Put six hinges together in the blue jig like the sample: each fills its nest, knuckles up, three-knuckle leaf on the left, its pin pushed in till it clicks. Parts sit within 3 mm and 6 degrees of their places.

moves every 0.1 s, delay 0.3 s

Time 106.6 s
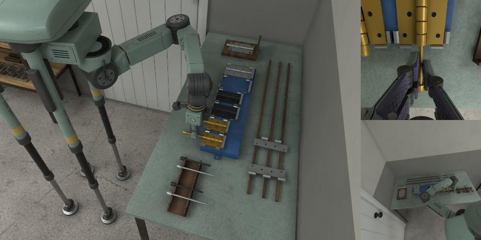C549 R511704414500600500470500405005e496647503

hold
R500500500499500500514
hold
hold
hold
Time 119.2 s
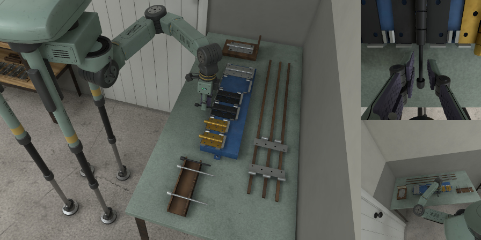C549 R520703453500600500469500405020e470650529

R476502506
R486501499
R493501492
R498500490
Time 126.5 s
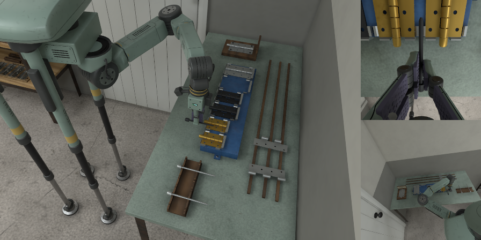C549 R512696426500600499469499405005e489642511

R506500550
R506500550
R506500549
R506502549
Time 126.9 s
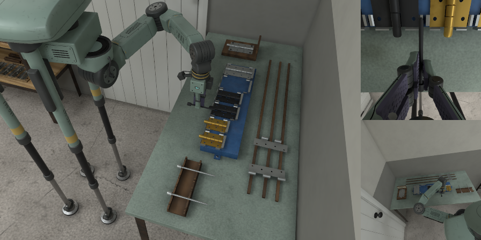C549 R515696447500600499469499405005e474645525

R505507545
R504513540
R503517523
R501518508
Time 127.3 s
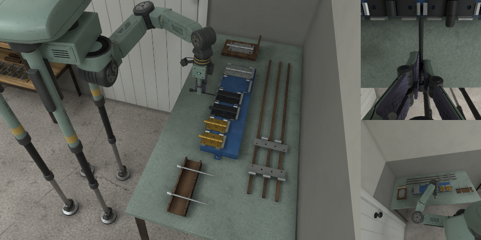C549 R518696468500600499469499405005e460649534

R500512500
R500504499
hold
hold
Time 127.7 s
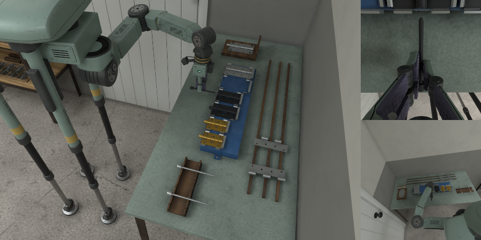C549 R519703477500600500469500405005e453654538

R503500499
R506500498
R507500497
R508500497
R510500497
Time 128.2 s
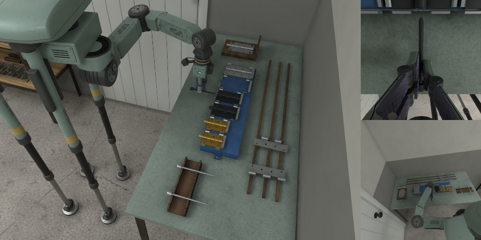C549 R519704476500600500469500405005e454654537

R513500496
R519499494
R522499493
R515500495
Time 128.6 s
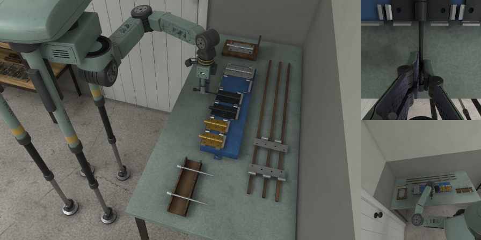C549 R523704475500600500469500405005e458654536

hold
hold
hold
R500500500500500500514
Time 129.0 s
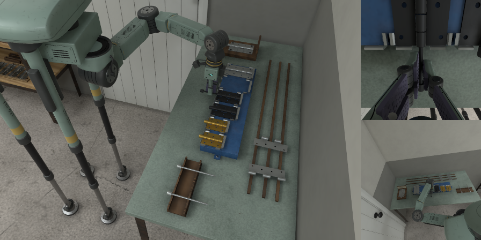C549 R530704473499600500469500405005e464653533

hold
hold
hold
R499500501
